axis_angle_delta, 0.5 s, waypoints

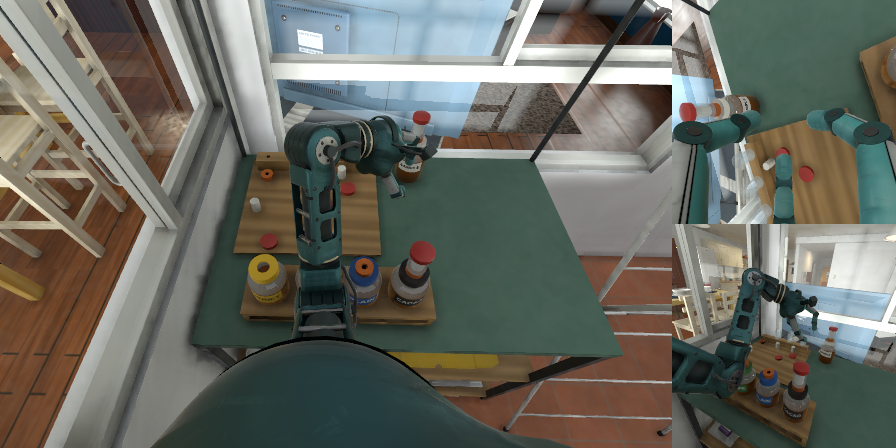R 534 -192 258, 23 -49 -84, -38 75 -54, 52, tips 0 -34 152, 30 17 152, -30 17 152. Base. Head -8 55. Camera 101 -10 729, 57 -8 -82, -14 -99 0

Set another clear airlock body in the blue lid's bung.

position: 18.8 1.9 -6.3; rotation: -0.08 -0.10 0.99 33.8; gripper: 5.2; thumb: 0.0 0.0 0.0; index: 0.0 0.0 0.0; middle: 0.0 0.0 0.0
base: 0.0 0.0 0.0
head: 0.2 0.0
